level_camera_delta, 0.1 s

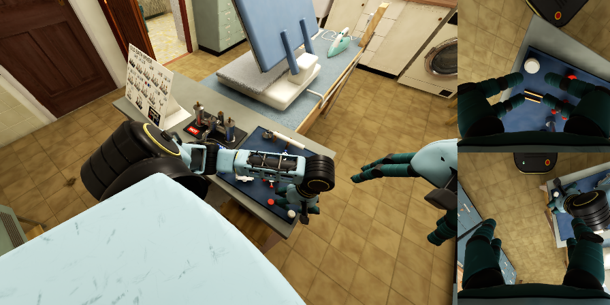R 300 302 121, 0 100 0, -59 0 81, 112, tips 19 -66 131, 19 66 131, -19 66 131, -19 -66 131. L 213 591 212, 0 100 0, -97 0 23, 26, tips 18 21 109, 19 -21 109, -19 -21 109, -19 21 109. Base. Head 54 53. Camera 634, 0 80 59, 100 0 0

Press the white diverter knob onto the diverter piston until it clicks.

R500500500 L503504496500500500501t500500500i500500501m500500500r500500500 B500500500
